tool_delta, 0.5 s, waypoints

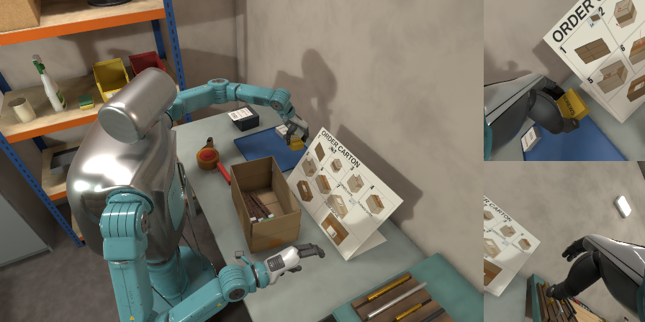R 169 785 409, 76 60 24, 59 -80 14, 70, tips 15 4 125, 21 89 125, 4 90 125. L 215 850 992, -13 98 -13, -95 -16 -28, 46, tips 15 -16 124, 21 -77 126, 4 -77 125. Base. Camera 1795, -1 70 72, 100 2 0

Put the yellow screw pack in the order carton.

R500500500500500500501i500500500m500501501 L644632444494510508485t504460487i499528493m501516496 B500500500
